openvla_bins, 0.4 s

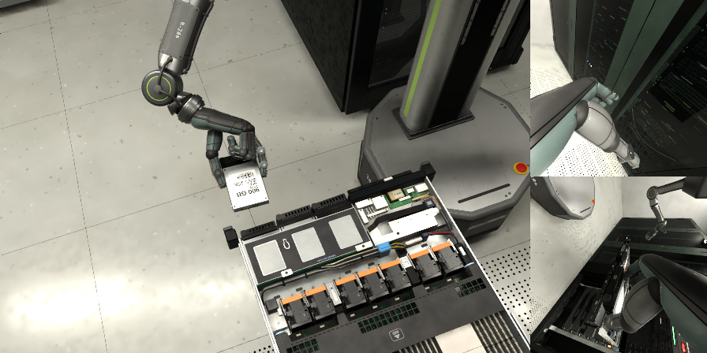R -48 -3 1097, 24 97 10, 96 -25 9, 48, tips 18 11 148, 19 100 149, 7 53 75, -12 51 66, -26 50 60. L 1110 -20 951, -14 98 11, -99 -14 -2, 114, tips 18 13 147, 25 -124 148, 5 -124 149, -15 -125 145, -33 -123 122. Camera 1741, -5 -52 -86

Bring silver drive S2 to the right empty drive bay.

133 147 149 127 128 128 72 128 128 128 128 128 128 128 128 128 128 128 128 128 128 128 128 128 128 128 128 128 255 128 128 128 128 128 128 128 128 128 128 128 128 128 128 128
